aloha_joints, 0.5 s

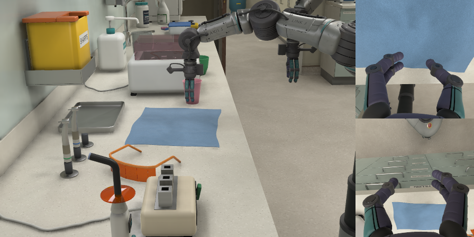R joints 133 -13 59 95 -42 -55 -56, 249 78 140, 0 0 -100, -72 70 0, 44, tips 0 -28 96, 8 28 97, -8 28 97. L joints 105 0 -48 49 49 -71 92, 440 317 93, 0 0 -100, 62 -78 0, 29, tips 0 21 96, 8 -20 96, -8 -20 96. Torso joints 395. Camera -462 1223 474, 69 -65 -33, -69 -72 -2
[1.826, 0.005, -0.838, 0.854, 0.860, -1.244, 1.606, 0.35, 0.000, 0.021, 0.096, 0.008, -0.020, 0.096, -0.008, -0.020, 0.096, 2.318, -0.229, 1.024, 1.657, -0.729, -0.967, -0.979, 0.53, 0.000, -0.028, 0.096, 0.008, 0.028, 0.097, -0.008, 0.028, 0.097, 0.395]

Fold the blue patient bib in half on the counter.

[1.807, -0.001, -0.864, 0.846, 0.892, -1.250, 1.600, 0.36, 0.000, 0.021, 0.097, 0.008, -0.020, 0.096, -0.008, -0.020, 0.096, 2.307, -0.228, 1.023, 1.662, -0.744, -0.962, -0.969, 0.54, 0.000, -0.028, 0.096, 0.008, 0.028, 0.097, -0.008, 0.028, 0.097, 0.361]
